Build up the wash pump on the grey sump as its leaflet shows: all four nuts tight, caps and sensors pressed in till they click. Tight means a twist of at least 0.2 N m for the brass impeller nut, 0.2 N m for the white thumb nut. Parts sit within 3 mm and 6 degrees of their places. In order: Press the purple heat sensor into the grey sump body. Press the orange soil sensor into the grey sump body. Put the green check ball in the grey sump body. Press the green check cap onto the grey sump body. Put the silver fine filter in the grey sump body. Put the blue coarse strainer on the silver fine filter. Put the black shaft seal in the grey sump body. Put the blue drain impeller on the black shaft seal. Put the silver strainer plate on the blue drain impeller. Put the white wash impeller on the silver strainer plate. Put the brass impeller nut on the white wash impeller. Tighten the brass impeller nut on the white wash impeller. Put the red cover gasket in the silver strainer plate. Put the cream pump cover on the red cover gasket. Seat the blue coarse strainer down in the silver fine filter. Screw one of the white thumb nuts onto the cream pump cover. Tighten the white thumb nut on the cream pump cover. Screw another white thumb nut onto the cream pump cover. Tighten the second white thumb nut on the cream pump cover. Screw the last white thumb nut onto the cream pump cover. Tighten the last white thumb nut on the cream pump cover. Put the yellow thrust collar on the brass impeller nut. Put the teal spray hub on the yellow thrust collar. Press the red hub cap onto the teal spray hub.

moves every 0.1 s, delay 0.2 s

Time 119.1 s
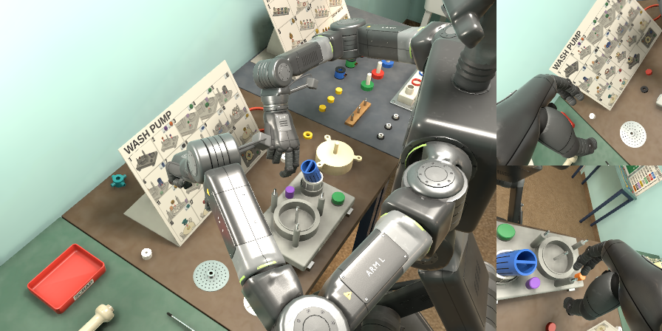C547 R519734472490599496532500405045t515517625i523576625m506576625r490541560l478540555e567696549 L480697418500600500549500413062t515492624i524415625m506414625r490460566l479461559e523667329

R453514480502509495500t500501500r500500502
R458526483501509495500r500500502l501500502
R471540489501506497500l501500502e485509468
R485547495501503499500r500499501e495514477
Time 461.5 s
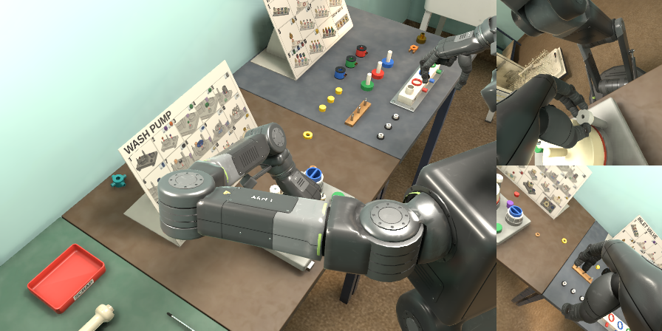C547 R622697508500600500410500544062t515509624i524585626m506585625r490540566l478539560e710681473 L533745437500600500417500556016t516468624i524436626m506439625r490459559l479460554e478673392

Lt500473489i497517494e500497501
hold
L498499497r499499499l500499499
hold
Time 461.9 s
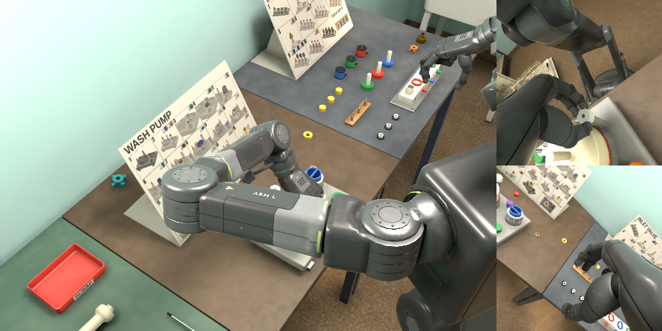C547 R622697508500600500410500544062t515509624i524585626m506585625r490540566l478539560e710681473 L533745437500600500422500563016t518468624i524436626m506439625r490458557l478459551e479673393

L498499497500504501500
L498499496500509501500
L497499496500513500500
L497499497499515500500t498473489m500511495r500499500
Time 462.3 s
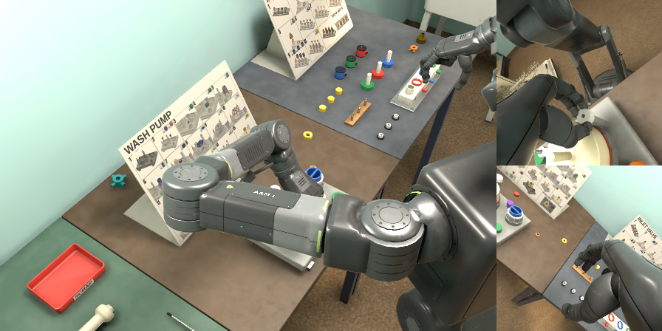C547 R622697508500600500410500544062t515509624i524585626m506585625r490540566l478539560e710681473 L533745437500600501426499567016t518468624i524436626m506439625r490458556l478458551e479673395

L497499497499513501500
hold
Lt495473489m500509496
hold
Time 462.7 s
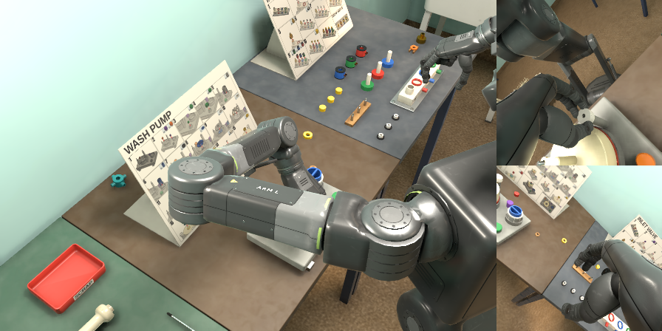C547 R622697508500600500410500544062t515509624i524585626m506585625r490540566l478539560e709681473 L534745437500600500436500577015t520468624i524435626m506440625r490457556l478458551e481673398

hold
Rt500499500i499501500m500499500 Lt494473489
Rt500495501i497506501m499490498
Rt501488500i495514500m499467479 Lt493473489
Rt501483499i494517498m500462461
Rt500485498i494513497m501474456
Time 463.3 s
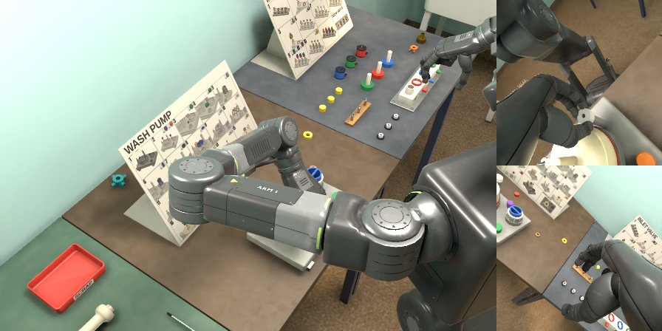C547 R622697508500600500410500544064t515505625i522590626m506578624r490540566l478539560e709681473 L533745437500600500436500577015t519468624i524435626m506440625r490457556l478458551e481673398

Rt500491498m501490472
Lt492473489
Rm500499496
hold
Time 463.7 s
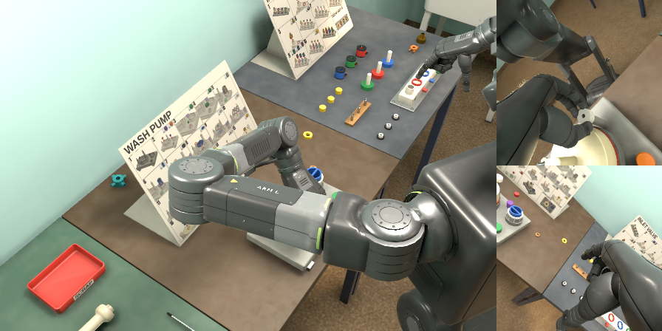C547 R622697508500600500410500544071t515489623i515605624m506544577r490540566l478539560e709681473 L533745437500600500436500577015t519468624i524435626m506440625r490457556l478458551e481673398

Lt496480493i498514496m500507497
Lt498493498i499505499m500503499
Lt500501500i500499500m500499500
L497500497t500501500i500499500
L497500497500501500500t500502500i500498500m500498500
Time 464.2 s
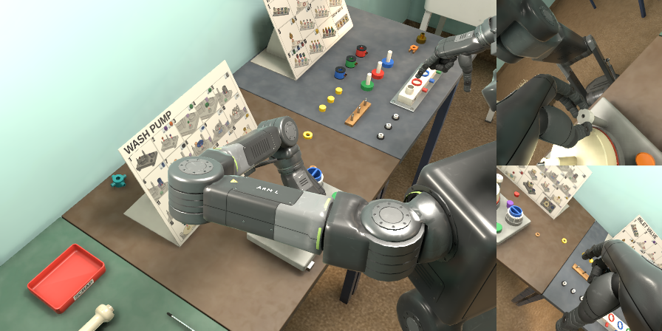C547 R622697508500600500410500544072t515488623i515606623m506543575r490540566l478539560e709681473 L533745437500600500436500577017t518469624i524435626m505439625r490457556l478458551e481673398

Lt500502500i500498500m500498500
Lt499506500i500495500m501493500r500501501l500501501
Lt498507500m501491500r500501502
Lt498505500i500498499m502492499r500502506l501502505
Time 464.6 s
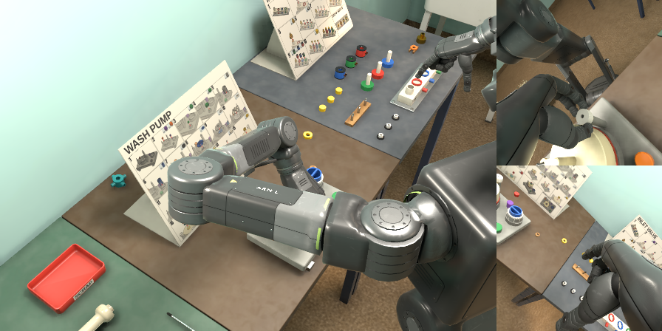C547 R622697508500600500410500544072t515488623i515606623m506543575r490540566l478539560e709681473 L533745437500600500437500578022t518471624i524432626m505436625r490457556l478458551e480673398

Lm501497500r500501504l501501504
R503499499501499500500t500508502i500491502 L501498499r500501507l501501506
R514499501504495498500t500514502i500485502 L501493499t499500500m500501500
R527499502507491497500t500516501i500483501 L500487499500499500500r500501503l501501503e499490500
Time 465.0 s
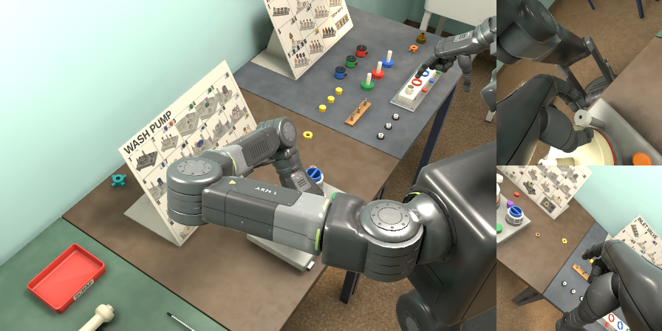C547 R622697508500600500410500544071t515488623i515605624m506543575r490540566l478539560e710681472 L532746436500600500437500578033t516477624i524429625m507428625r490459561l478460555e480673398

R538499504510488497500t500512500i500487500 L498478501500493500500r500500502e496488493
R544499504512486497500t500509500i500488500 L495470504501485500500t500503500i500497500m500497500l500500501e494488486
R545499505513485497500t500511500i500489500 L490467508501473500500t500509500i500491500m500492500e491486477
R544499505512484498500t500511500i500495500 L485469511500462500500t500514500i500486500m500487500
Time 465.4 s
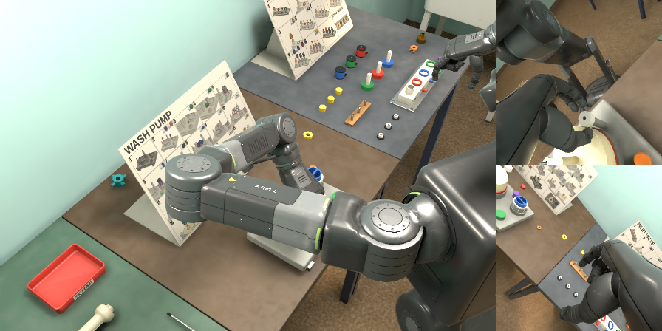C547 R634697510503599511405499531044t515506625i515585625m506543575r490540566l478539560e721676463 L532739437500600500432500574033t515477624i524429625m507429625r490460566l479461559e479669395

R543500505512484499500t500499500 L483471512500457500500t500512500
R544498506513485499500t500502500i500495500m500500499l500500499 L482469513500456499500
R544499506513485500500t500500499i500498500l501500500 L483471513501457499500e493490464
R546500506512485500500t500504500 L482471514501456500500e495489465
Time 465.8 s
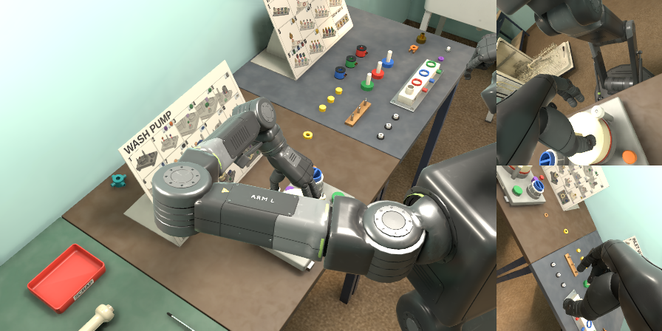C547 R652697513501596529400498509033t515513625i515578625m506543575r490540566l478539560e732661446 L526727442499600500405499530060t515490624i524415625m507416625r490459566l478461560e475665381

R547500507513485501500t500502500i500498500e508480470 L482470515500456500500e498489468
R546501507513485502500t500507499i500492499m500500499r500500499l500500499 L482471515500456499500e499490471
R542500506512485502500t500502500i500499500m500500501r500500501l500499500 L483471514500457500500
R539500506510486502500i500503500 L483470514501456500500
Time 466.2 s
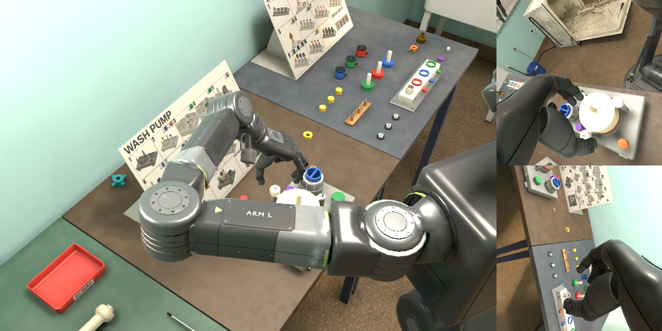C547 R670697516492589544401497489028t515516625i515574625m506543574r490540566l479539559e735651433 L519715447500600500405500469062t515492624i524415625m507415625r490459566l478461560e474660369

R530500505508489502500r500500501l500500501 L483470514501457500500
R523501504506492501500 L483472515500457499500
R512500502504495500500 L485476513500463499500
L488480510500470500500
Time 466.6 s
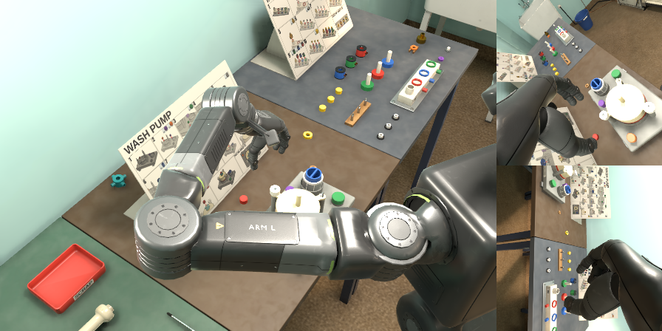C547 R685697519480582554404496471027t515518624i515575625m506543575r490540566l479539560e736653430 L512703453499600500440500420062t515492624i524415625m507415625r490459566l478461560e474657361

R499499501500500500500 L492488506500482500500
L497496502500493500500
hold
R499499500
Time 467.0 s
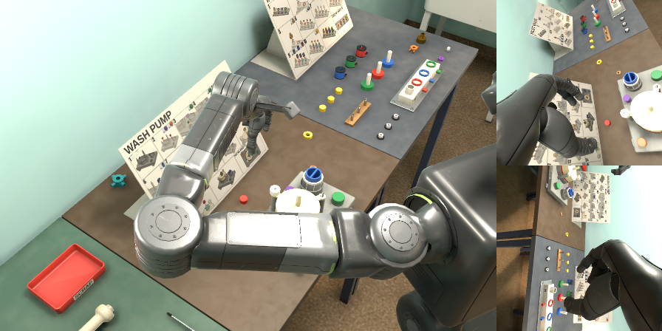C547 R687697519479581555405497468027t515518625i515576625m506543575r490540566l479539560e737653430 L508697457500600500472500404062t515492624i524415625m507415625r490459566l478461560e474656361

hold
hold
L499500500
R499499501 L499501501
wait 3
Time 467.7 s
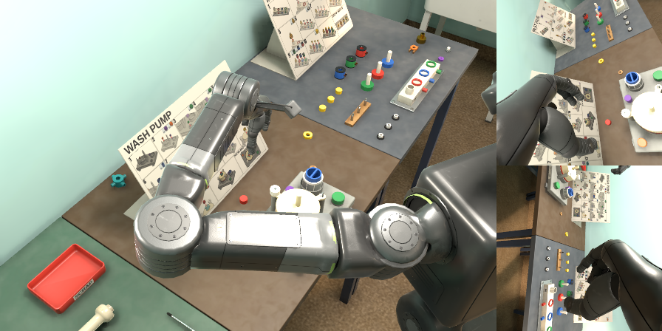C547 R687697520479581555405497469027t515518625i515576625m506543575r490540566l479539560e736653430 L508697457499600500472500404062t515492624i524415625m507415625r490459566l478461560e474656361

hold
B501499504
B503498510
B506496519
B508495527
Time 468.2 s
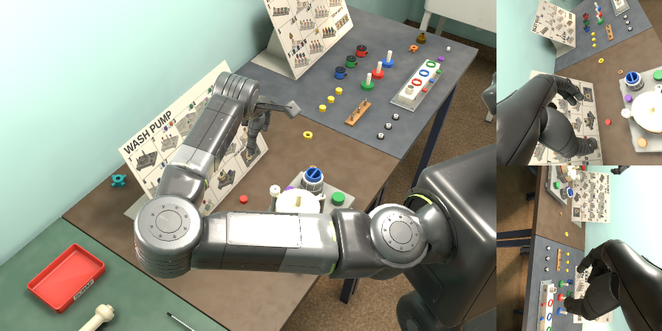C547 R685697521478581555406497467027t515518625i515576625m506543575r490540566l479539560e736653432 L508697456499600500473500404062t515492624i524415625m507415625r490459566l478461560e475656360

B510493535
B512492541
B515490549
B517489555
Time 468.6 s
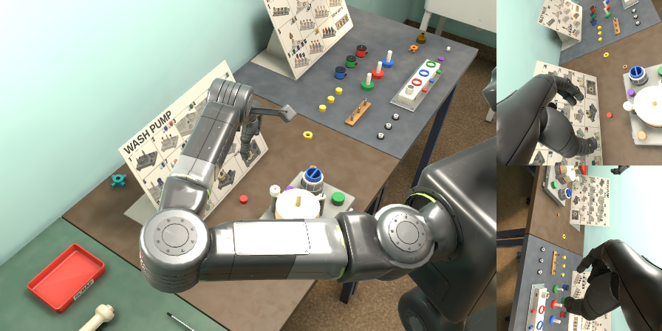C547 R673697532473581553409497459027t515518625i515576625m506543575r490540566l479539560e732653448 L502697451499600500482500402062t515492624i524415625m507415625r490459566l478461560e479656353

R499500501 B519488561
B520487566
B522486571
B523485576
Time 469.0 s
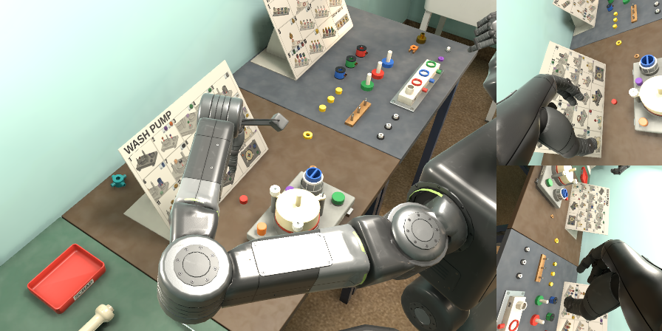C547 R649697550465581547417497444027t515518625i515576625m506543575r490540566l479539560e721653477 L494697441499600500499500400062t515492624i524415625m507415625r490459566l478461560e487656340

B525485581
L498500500 B525485584
B527484587
B527484587
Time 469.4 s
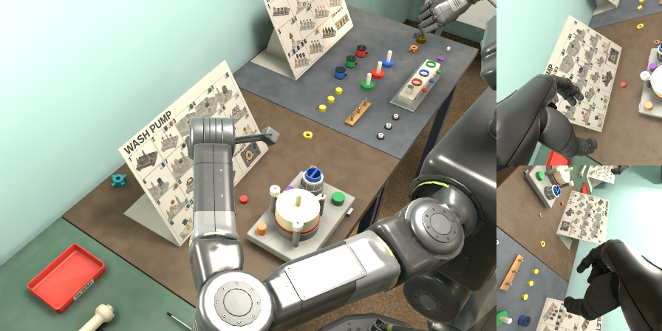C547 R612697567455581538432496427027t515518625i515576625m506543575r490540566l479539560e699653512 L486697426499600500522500402062t515492624i524415625m507415625r490459566l478461560e502656326

B527483588
B527483588
B528483590
B527484587
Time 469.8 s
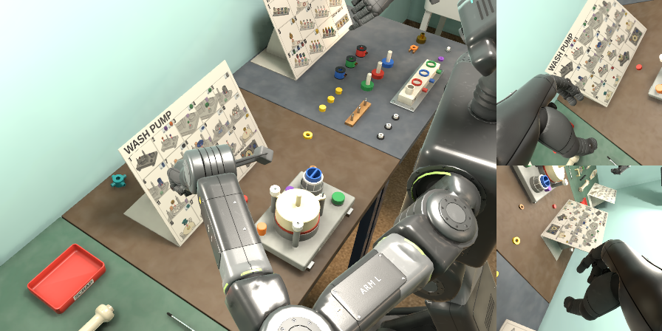C547 R568697575447581526452497412027t515518625i515576625m506543575r490540566l479539560e665653544 L481697407499600500546500411062t515492624i524415625m507415625r490459566l478461560e522656314

B526484586
B526484583
B525485580
B523486575
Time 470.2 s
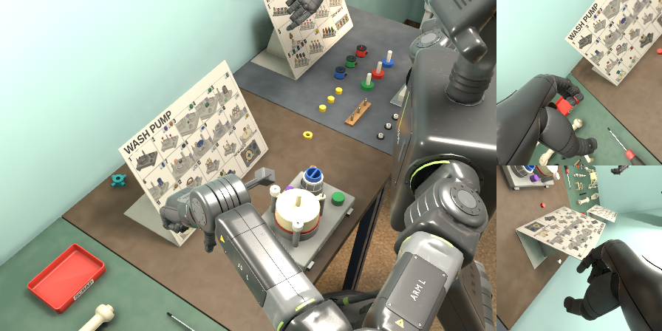C547 R524697573442581512475497403027t515518625i515576625m506543575r490540566l479539560e626653566 L481697388500600500566500425062t515492624i524415625m507415625r490459566l478461560e543656308

B521487571
B520487567
B519488561
B517489555
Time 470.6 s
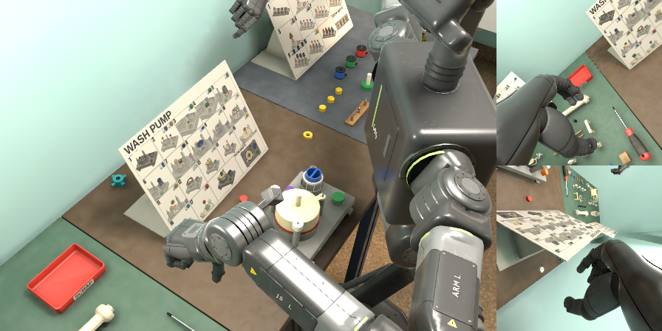C547 R489697562441581500496497400027t515518625i515576625m506543575r490540566l479539560e590653576 L484697373500600500580500440062t515492624i524415625m507415625r490459566l478461560e561656307

B514491547
B512492540
B510493533
B507495525
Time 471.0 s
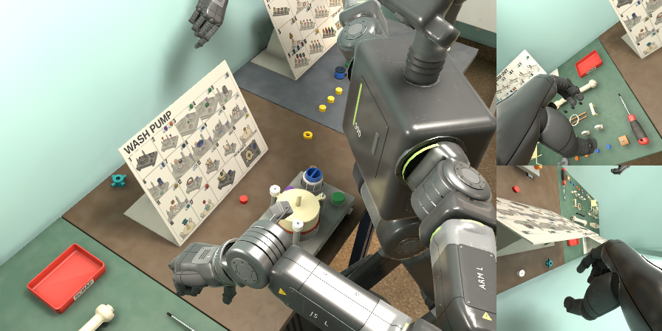C547 R466697551442581491510497401027t515518625i515576625m506543575r490540566l479539560e564653579 L488697363500600499588500452062t515492624i524415625m507415625r490459566l478461560e574656308

B505497518
B503498510
hold
hold
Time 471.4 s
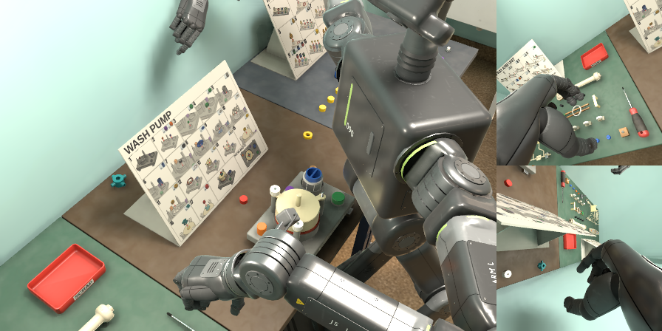C547 R458697545442581488515497401027t515518625i515576625m506543575r490540566l479539560e554653579 L490697359500600499590500457062t515492624i524415625m507415625r490459566l478461560e579656309

hold
R499514500
R497530500
R495543500
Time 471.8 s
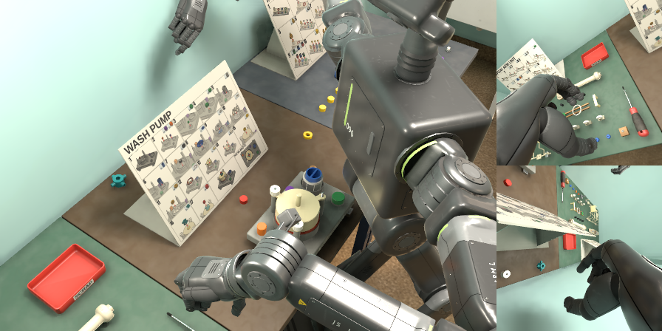C547 R458698546442581488515497401027t515518625i515576625m506543575r490540566l479539560e554653580 L490697359500600499590500457062t515492624i524415625m507415625r490459566l478461560e579656310

R495545501500501500500
R495548501
R496546501
R496547501
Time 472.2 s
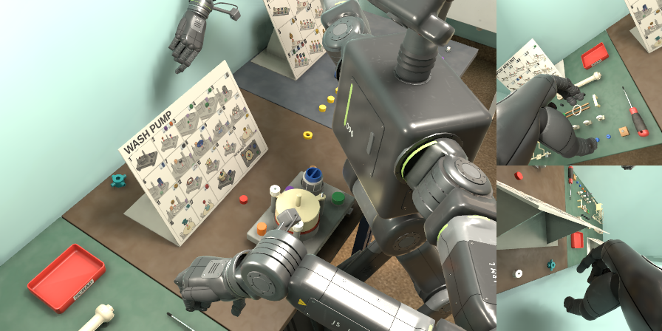C547 R456717546442581488515496401027t515518625i515576625m506543575r490540566l479539560e550656580 L490697359500600499590500457062t515492624i524415625m507415625r490459566l478461560e579656310

R496547501
R495547500
R493546497501501500500
R490544491
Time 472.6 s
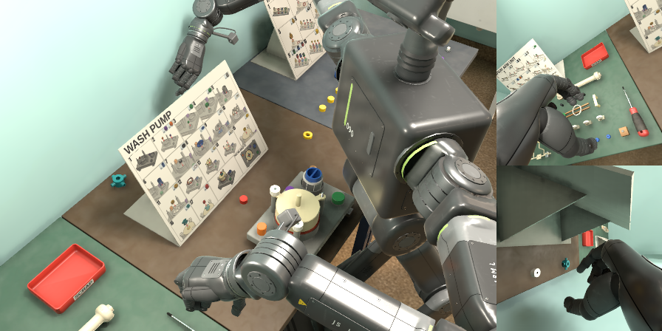C547 R454736547442581488515496401027t515518625i515576625m506543575r490540566l479539560e543662579 L490697359500600499590500457062t515492624i524415625m507415625r490459566l478461560e579656310

R486541485500501500500
R481536478
R478531474
R478525472
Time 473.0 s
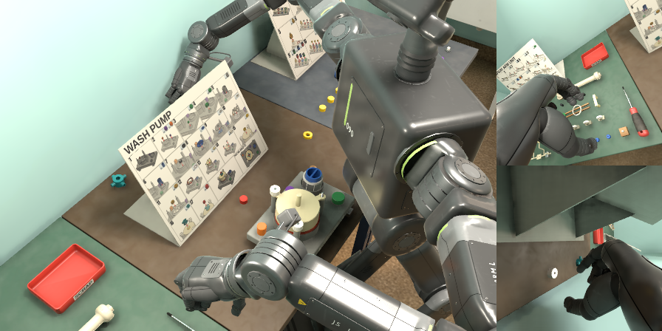C547 R448754542442581489514496401027t515518625i515576625m506543575r490540566l479539560e533671576 L490697359500600499590500457062t515492624i524415625m507415625r490459566l478461560e579656310

R480521474e480524488
R484516479501501500500e486521490
R489513484e491518492
R494505492
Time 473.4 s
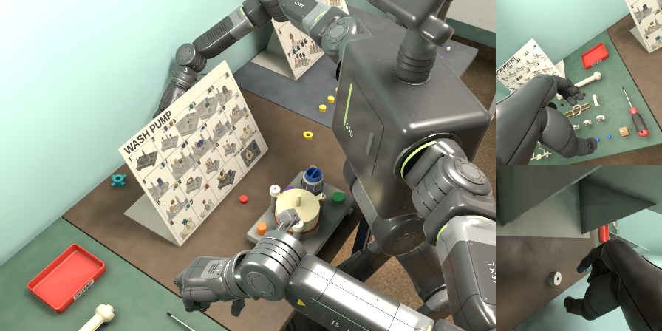C547 R440764531443581489513496401027t515518625i515576625m506543575r490540566l479539560e524680571 L490697359500600499590500457062t515492624i524415625m507415625r490459566l478461560e579656310

R498501497
hold
hold
R502510499t500503500i500498500
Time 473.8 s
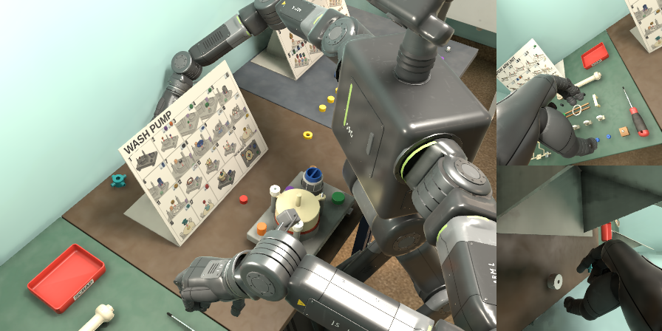C547 R438765529442581490513497401027t515518625i515576625m506543575r490540566l479539560e523683570 L490697359500600499590500457062t515492624i524415625m507415625r490459566l478461560e579656310

R504521500499500501500t500504500m500500499
R504524500t500508499i500494499m500500498r500500498l500500498e502520495
R502517501t500501500i500501500m500501500r500500499l500500499e503518496
R501509500t500504499i500496500m500501500
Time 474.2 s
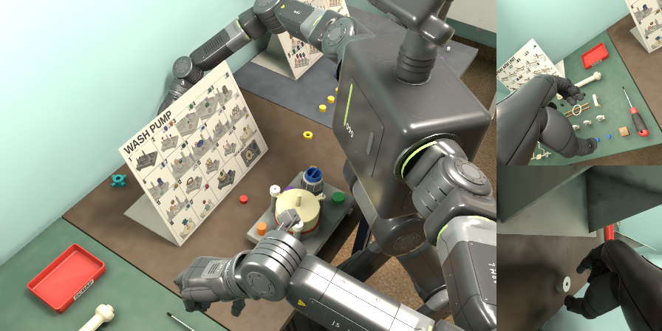C547 R439772529442581489513496401021t515522624i515573625m506543574r490540566l479539559e522687568 L490697359500600499590500457062t515492624i524415625m507415625r490459566l478461560e579656310

Rt500498500i500500501m500500501r500500501l500500501
Rt501498500
Rt501500501i500499500
Rt501503501i500495500
hold
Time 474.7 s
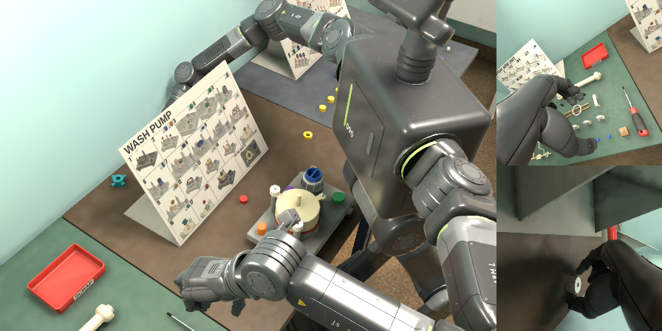C547 R439774529442580489513496401020t514523624i516572626m506543574r490540566l478539560e523690568 L490697359500600500590500457062t515492624i524415625m507415625r490459566l478461560e579656310

Rt501505500i500495500
Rt501506500i500494500
Rt501506500
Rt501506500i500494500
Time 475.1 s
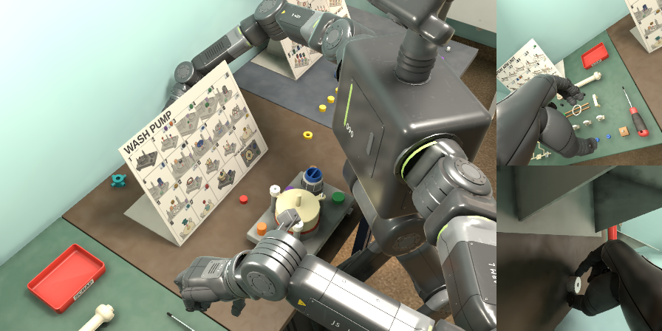C547 R439774530442580489513496401013t514527625i516566626m506543574r490540566l478539560e523690568 L490697359500600499590500457062t515492624i524415625m507415625r490459566l478461560e579656310

Rt502505499i500496499
Rt502509497i501491497m500500498r500500498l501500498
Rt503514495i502487495m500500497r500500497
Rt502510497i501491497m500500497l501501497
